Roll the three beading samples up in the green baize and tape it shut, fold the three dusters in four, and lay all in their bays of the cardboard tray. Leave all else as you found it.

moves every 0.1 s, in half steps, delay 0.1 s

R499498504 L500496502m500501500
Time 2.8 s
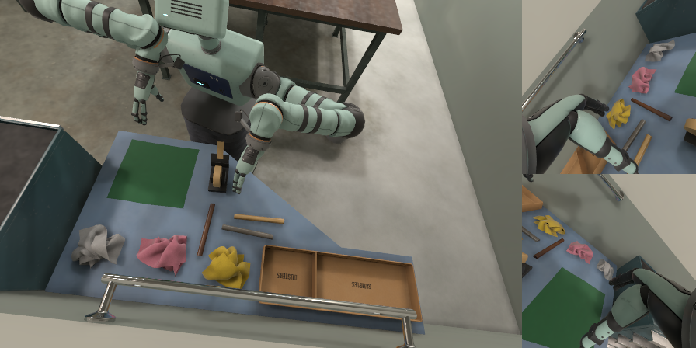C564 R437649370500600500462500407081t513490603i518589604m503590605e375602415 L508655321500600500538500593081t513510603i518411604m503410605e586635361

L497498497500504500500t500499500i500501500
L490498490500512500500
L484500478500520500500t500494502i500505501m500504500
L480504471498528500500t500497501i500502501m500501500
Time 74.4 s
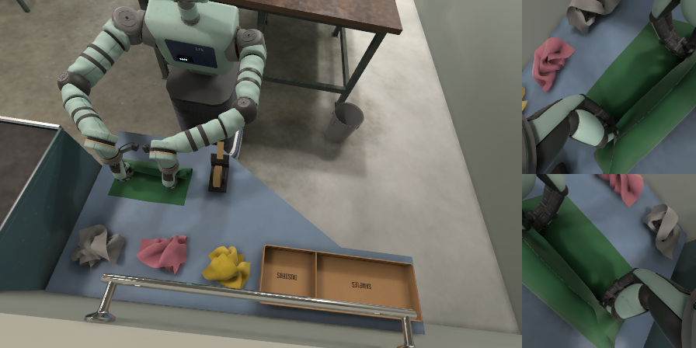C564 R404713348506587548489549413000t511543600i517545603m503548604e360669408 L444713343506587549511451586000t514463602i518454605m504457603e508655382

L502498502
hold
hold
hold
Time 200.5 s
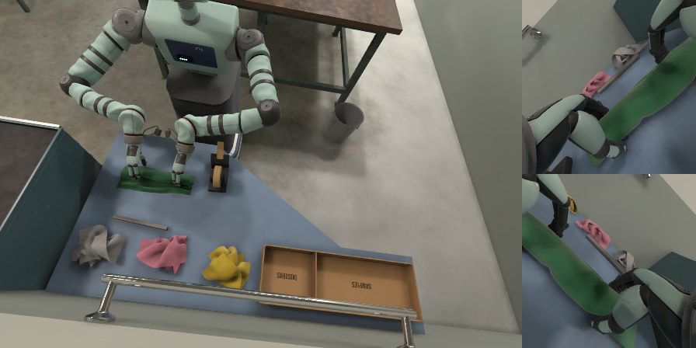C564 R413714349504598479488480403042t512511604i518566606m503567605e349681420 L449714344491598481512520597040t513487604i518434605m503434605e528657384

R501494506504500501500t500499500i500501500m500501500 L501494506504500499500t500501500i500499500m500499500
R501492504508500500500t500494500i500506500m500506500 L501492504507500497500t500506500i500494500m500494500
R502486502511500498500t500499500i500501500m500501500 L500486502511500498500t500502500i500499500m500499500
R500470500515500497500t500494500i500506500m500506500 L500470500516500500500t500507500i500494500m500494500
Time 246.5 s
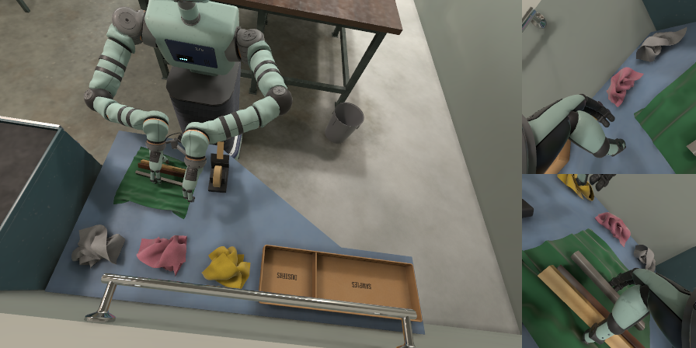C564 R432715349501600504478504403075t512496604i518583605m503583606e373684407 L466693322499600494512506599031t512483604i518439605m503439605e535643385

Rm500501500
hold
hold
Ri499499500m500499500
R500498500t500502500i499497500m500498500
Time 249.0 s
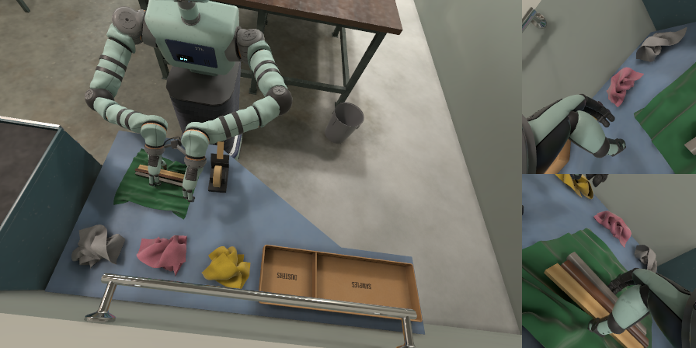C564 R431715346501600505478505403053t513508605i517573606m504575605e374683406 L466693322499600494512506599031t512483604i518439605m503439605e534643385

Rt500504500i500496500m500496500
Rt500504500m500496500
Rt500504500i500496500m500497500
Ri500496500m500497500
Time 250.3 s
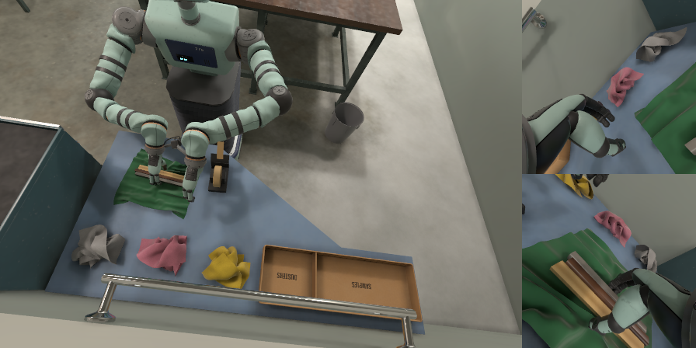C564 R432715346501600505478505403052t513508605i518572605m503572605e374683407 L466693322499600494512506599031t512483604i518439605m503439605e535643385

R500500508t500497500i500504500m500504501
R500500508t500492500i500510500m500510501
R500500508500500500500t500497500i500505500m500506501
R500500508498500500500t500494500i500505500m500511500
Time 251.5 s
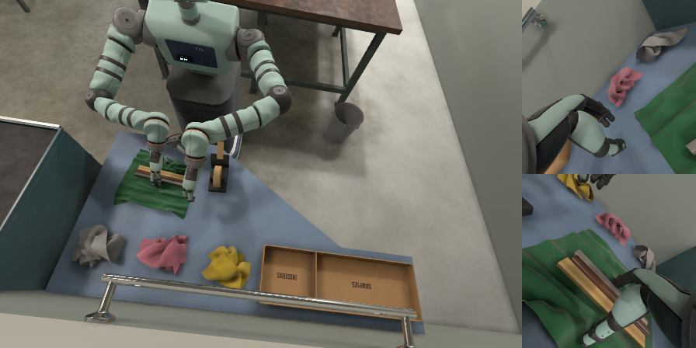C564 R432716349501600502478503403081t513493604i518586605m503592604e373684408 L466693322499600494512506599031t512483604i518439605m503439605e535643385

Rm500496501
Rm500496501
R500496502i500499500
R499486504500500500500t500503501i499500500m500498501e499488496 L499496506
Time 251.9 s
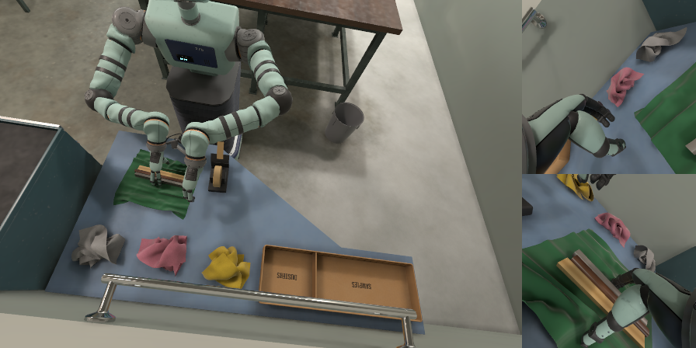C564 R432716349501600502478502403081t513493604i518586605m503590605e373684408 L466693322499600494512506599031t512483604i518439605m503439605e535643385

R499472504t500508502i500497501m500497501 L497496512
R497462503498500502500t500502500i500499500m500496500 L496494520
R495462505t500502501m500499500 L494496525502500500500
R492470508t500497499i500502499m500500499 L491498531502502498500
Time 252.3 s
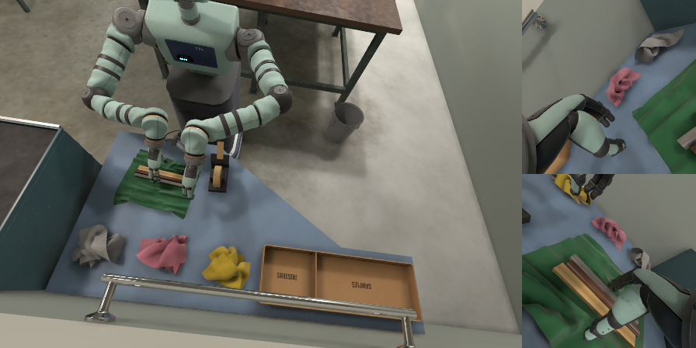C564 R432710349500600501478501403074t513498605i518582606m503585606e372681407 L466692324499600494512506599031t512483604i518439605m503439605e535643386

R489480512t500502499i500501499m500496500 L488500534502504498500
R484486515500502500500i500502499 L488502536504506499500
R481488520t500503500i500499499m500493500 L485504538504506501500
R479490522t500504500i500496499 L485506542504506501500
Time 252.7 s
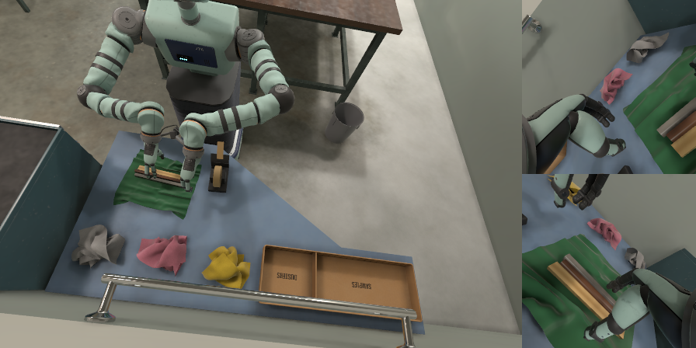C564 R429706351500600501477501403069t513499605i517580607m503582605e369679407 L463693332500600497516503599031t512483604i518439605m503439605e536642386

R476492523500502500500t500505500i500497498m500495500 L484508544504506499500
R476492523i500506498m500495500 L485508542504506499500
R478494524t500504500i500512498m500495500 L487508540
R480496526t500504500m500495500 L490510537502504498500
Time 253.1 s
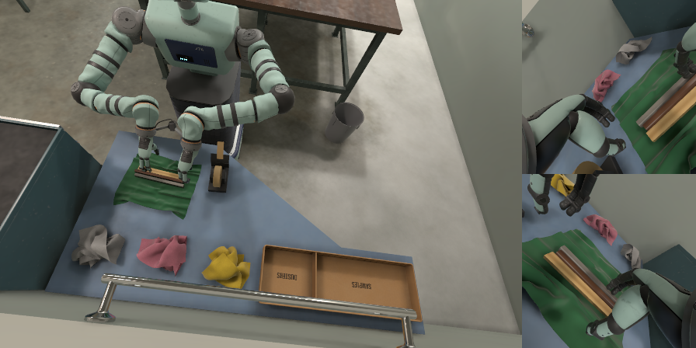C564 R424705356500600501476501403061t513504605i517580606m504575605e364679409 L460696341500600499520501598031t512483604i518439605m503439605e536642386

R480496524500502500500t500504500m500495500 L492510535502506498500
R480498524t500504500m500495500 L493512533
R482498527t500506500m500495500 L493514533500504500500
R481496529t500504500m500495500 L493514533500504500500
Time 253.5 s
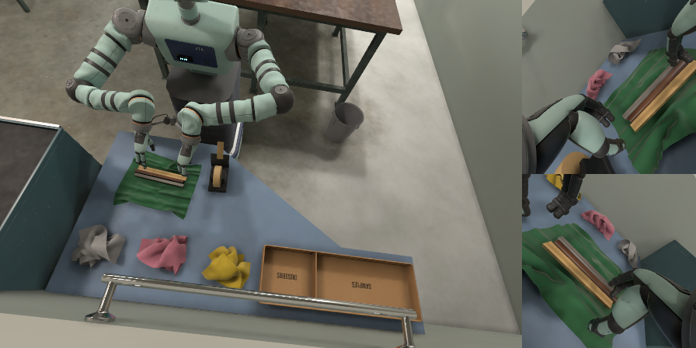C564 R419705362500600500475501403057t513508605i517587605m504569605e358679412 L458699348500600500523500597031t512483604i518439605m503439605e536643386

R484496527502502500500t500503500m500495500 L493512529500504500500
R487496522t500503500m500495500 L495510523
R490498516m500496500 L498508516500502500500
R496498509t500503500 L500504508
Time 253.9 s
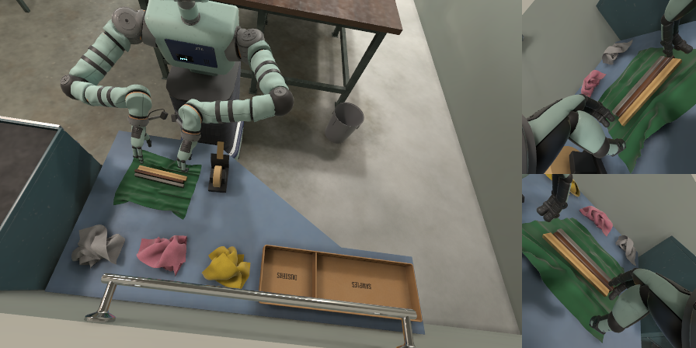C564 R416705367500600501475501403050t513513605i517587605m504563605e354678415 L457702354500600499525500597031t512483604i518439605m503439605e536645386

R499496504t500503500
Rt500503500
Rt500501499i500496501m500499499
Rt500505499i500492502m500497499
Rt500501500i500493500m500501500
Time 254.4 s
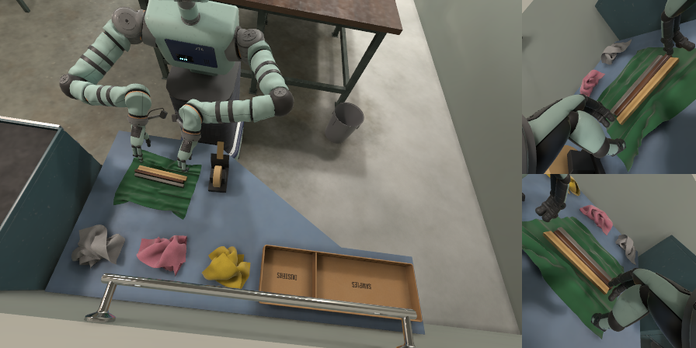C564 R415705367500600501475501403044t513516604i517585605m504561605e353678416 L457703354500600500526500597031t512483604i518439605m503439605e536645386

Ri500490500m500501501
Ri500491499
Ri500490499
Ri500489500
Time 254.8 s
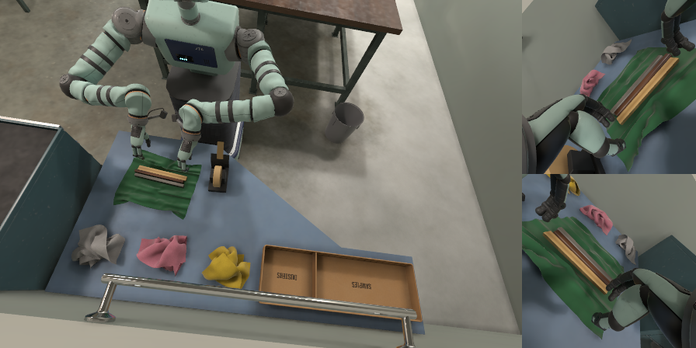C564 R415705367500600501475501403037t513517604i517573605m504562605e353678416 L457703354500600500526500597031t512483604i518439605m503439605e536645386

Rt500502499i500499500m500499499
Rt499500500i500499500m500500499 L497498505
R499496504t500499500i500498500 L486502515493498503500
R495496505498500500500t500504500i500495500m500499500 L474508523485496505500
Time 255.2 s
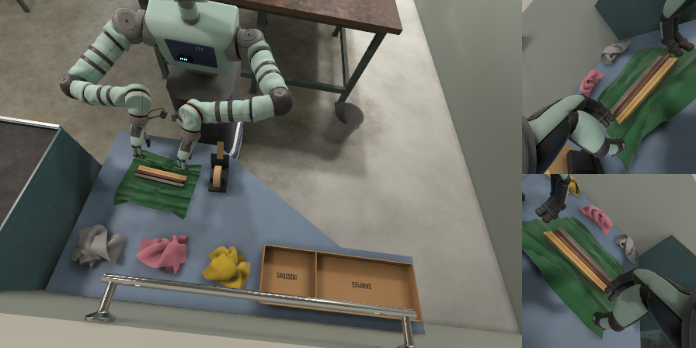C564 R415705367500600501475501403034t513518604i517567605m504561605e353678416 L456703355500600499525501597031t512483604i518439605m503439605e536645386

R492494507t501509498i500492499m500497499 L467516528478494505500e464518488
R490494506498502502500t500499500i500497500m500501501 L465522529476494505500e457524488
R488498506495502503500 L475524521478496505500e471530492
R488498506493500503500m500502501 L489524512483498504500
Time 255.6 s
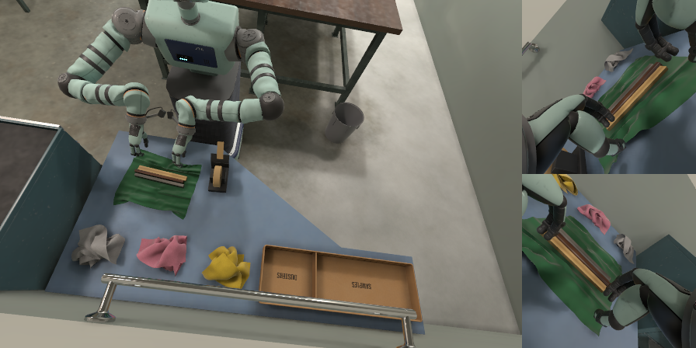C564 R413705368500600499474499404027t513521604i517561605m504561605e352678417 L449707360496598483521518596031t512483604i518439605m503439605e529649384

R490500506494500501500 L498524508489500504500
R493502505491500502500 L500522502493500503500
R497502505491500502500 L500516498
R498502508493500503500 L501510496498500500500t501499500
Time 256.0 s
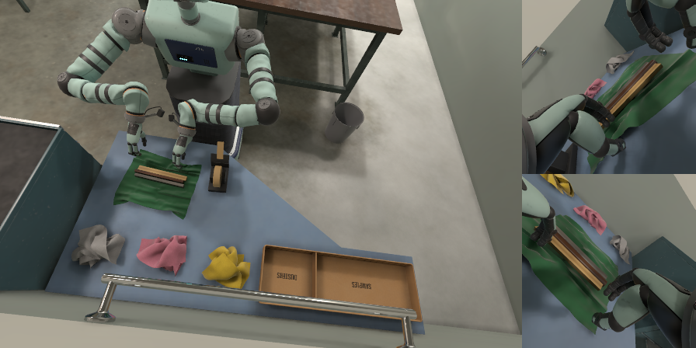C564 R411706368498600493474493404032t513517604i517562605m504562605e349679419 L448713360494597475520525595031t512483604i518439605m503439605e526655383

R501500506496500501500 L499504494i500501500m500501500
R501500504496500501500 L498500489t500498500i500502500m500502500
R501500504496500501500 L499498485t500496500
R501500504 L498496483t500498500i500502500m500502500
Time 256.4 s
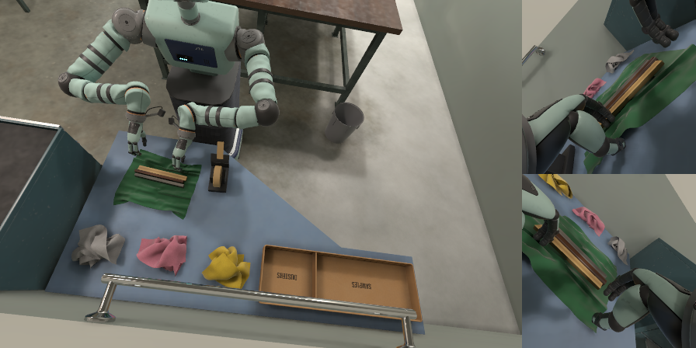C564 R411706369497599489474489404032t513517604i517562605m504562605e349680420 L447715358494597475520526594029t513481604i518440605m503440605e526656383

R501500504498500502500 L499496485t500497500i500502500
L500496492t500493498i500505499m500503499
R502498502 Lt500501500i500500501m500501500
L500498500i500499500m500499500
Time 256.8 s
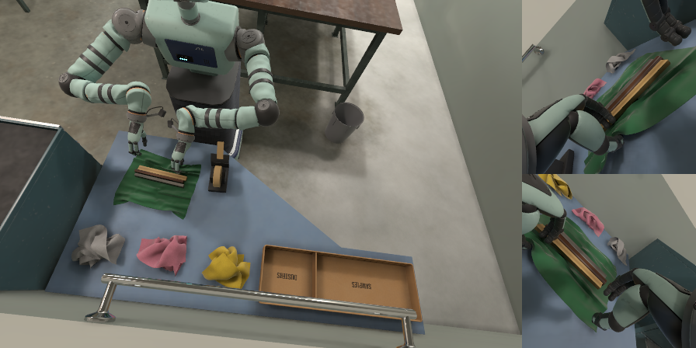C564 R411707369497599488474488404032t513517604i517562605m504562605e349681421 L447714355494597475520526595020t513476604i518444605m503442605e526656383

Lt500504501
R502496502
hold
hold
L502496502
hold
L502496502
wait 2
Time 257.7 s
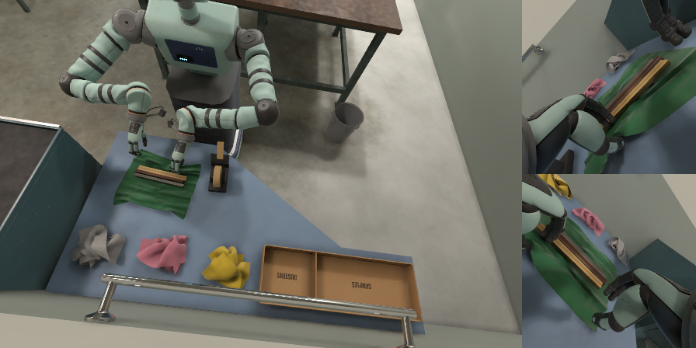C564 R411707369497599488474488404032t513517604i517562605m504562605e349681421 L447715355494597475520526594026t513480604i518442605m503441605e526656383

R502502498502500498500 L502496502504500499500m500501500
R505508495507500497500 L502496502511500498500t500499500i500499500m500499500
R506512493509500498500 L502496500517500498500t500495499i500502500m500501500
R506514493511500498500t500501500m500499500 L500496500519500496500t500499500i500501500m500502500e496482499
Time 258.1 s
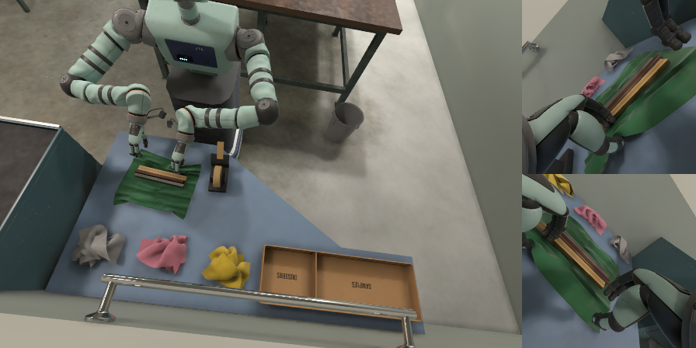C564 R411709368498600492474491404032t513517604i517562605m504562605e349682420 L447715355495598480520520596026t513479604i518441605m503441605e526655383

R503516495509500498500i500499500 L500498502517500496500t500497500m500501500
R501516496505500497500 L502498502515500497500t500493498i500504499m500502499
R500514498504500499500 L502498502513500497500t501488497i500507498m500504499
R500512500504500499500 L500498502513500497500t501489497i500507498
